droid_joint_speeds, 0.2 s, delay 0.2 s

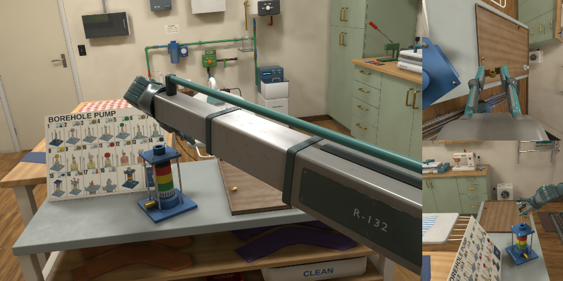R joints -36 97 173 173 -46 -92 23, 805 342 230, 46 -55 -70, -1 -79 61, 30. Torso joints 663. Camera -205 356 581, 94 -5 -35, -9 -99 -8

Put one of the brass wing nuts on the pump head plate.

[-0.33, -0.13, 0.034, 0.034, -0.73, -0.20, 1.16, 0.77, 0.000]
